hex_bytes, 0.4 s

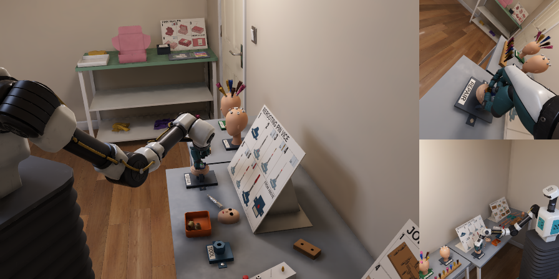R -77 713 1286, -1 100 6, -16 -6 99, 6, tips 19 32 105, 18 62 108, 6 44 69, -10 41 62, -21 40 56. Base. Camera 778, -2 42 91, 100 4 0

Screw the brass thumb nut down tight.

800800800800800800F8C77C81E80687D7C17FB800800800800800800800800800800800800
